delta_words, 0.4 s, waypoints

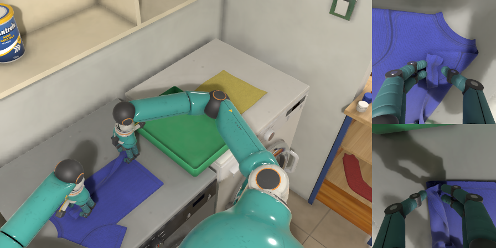R -227 968 787, -15 98 14, 72 21 -66, 28, tips 0 -23 146, 12 22 147, -12 22 147. L -349 972 574, -17 98 14, -91 -21 36, 28, tips 0 23 146, 12 -22 147, -12 -22 147. Base. Camera 1003, -1 72 69, 100 1 0

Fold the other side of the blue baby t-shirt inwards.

R left 12 up 2 away 10 tipnear 5 tipright 5t500500500i500500500m500500500 L left 3 away 8 tipnear 4 ccw 1 tipright 5 open 1t500500500i500500500m500501500 B500500500
